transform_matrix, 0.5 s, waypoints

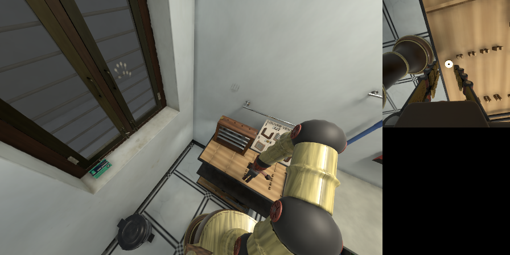R 459 -128 90, -1 1 -100, 86 -52 -1, 38. Base. Camera 53 207 1058, 62 14 -77, 22 -97 0
matrix: 0.517 0.856 -0.005 0.459 0.856 -0.517 0.008 -0.128 0.004 -0.009 -1.000 0.090; gripper: 0.038
base: 0.000 0.000 0.000

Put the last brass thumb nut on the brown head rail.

matrix: 0.652 0.758 0.006 0.465 0.758 -0.652 -0.001 -0.135 0.003 0.005 -1.000 0.036
